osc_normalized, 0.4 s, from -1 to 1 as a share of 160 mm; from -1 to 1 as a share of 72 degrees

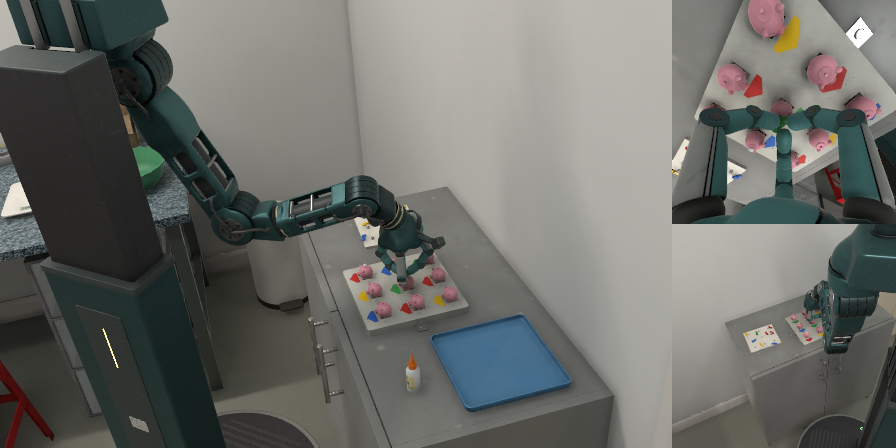R 263 -425 49, 6 -1 -100, -75 65 -5, 11, tips 0 -15 136, 12 7 136, -12 7 136. Base. Camera -816 -923 943, 72 44 -53, 46 -88 -11

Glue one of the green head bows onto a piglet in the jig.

[0.000, -0.002, -0.037, 0.000, 0.002, 0.003, 1.00, 0.000, 0.000, 0.000, 0.000, 0.000, 0.000, 0.006, 0.000, -0.003, 0.000, 0.000, 0.000]
